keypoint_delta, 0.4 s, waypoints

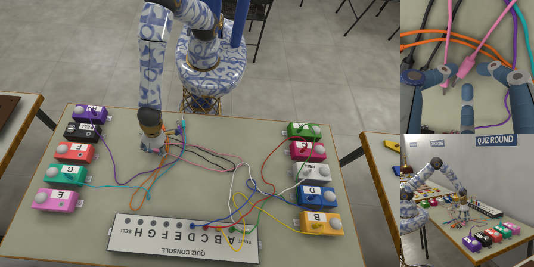R -156 811 380, -7 100 1, -26 -1 -96, 30, tips 0 -23 146, 20 11 146, -20 12 147. Base. Camera 844, 3 87 49, 100 -3 0

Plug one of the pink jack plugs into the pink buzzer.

R497516498498500495501500504t500502500i498499500m503498500 B500500500
